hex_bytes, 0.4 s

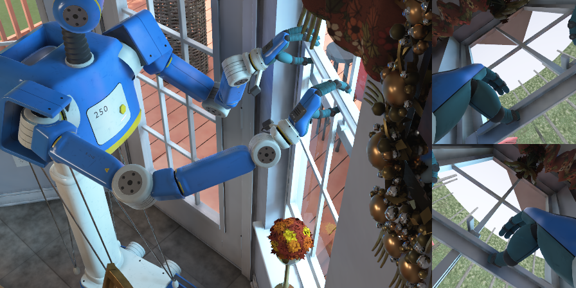R 272 794 989, 92 10 37, 10 -99 3, 46, tips 16 9 124, 21 67 124, 4 72 124. L 235 793 1197, 99 10 -4, -10 99 1, 45, tips 15 -8 124, 21 -64 123, 4 -71 124. Base. Camera 2339, -2 69 73, 100 3 0

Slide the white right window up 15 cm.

87367465684F7FC7F75977F06FF81680290D81D8018CC81585498864F7BE8008035FB7F59458298006AF83180070C81D800800800
